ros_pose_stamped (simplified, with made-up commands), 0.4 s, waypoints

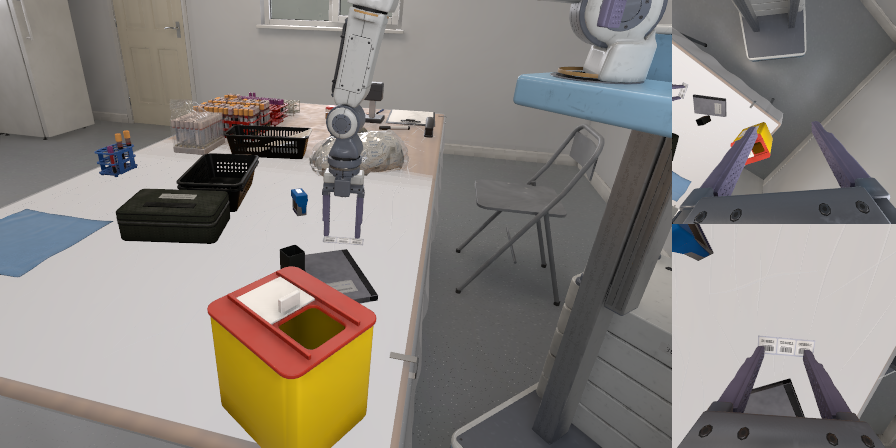R 555 -489 26, 0 0 -100, -80 60 0, 56. L 608 43 464, 0 0 -100, 0 100 0, 80. Camera 1004 222 457, -47 -77 -44, -86 51 3
right_pose: {position: {x: 0.5548, y: -0.4888, z: 0.0261}, orientation: {x: 0.447, y: -0.894, z: 0.000, w: 0.002}}
right_gripper: {position: 0.0564}
left_pose: {position: {x: 0.6077, y: 0.0432, z: 0.4637}, orientation: {x: 0.000, y: -1.000, z: 0.000, w: 0.000}}
left_gripper: {position: 0.0800}

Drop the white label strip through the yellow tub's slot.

right_pose: {position: {x: 0.5521, y: -0.4891, z: 0.0116}, orientation: {x: 0.447, y: -0.894, z: 0.001, w: -0.004}}
left_pose: {position: {x: 0.6077, y: 0.0433, z: 0.4638}, orientation: {x: 0.000, y: -1.000, z: 0.000, w: 0.000}}
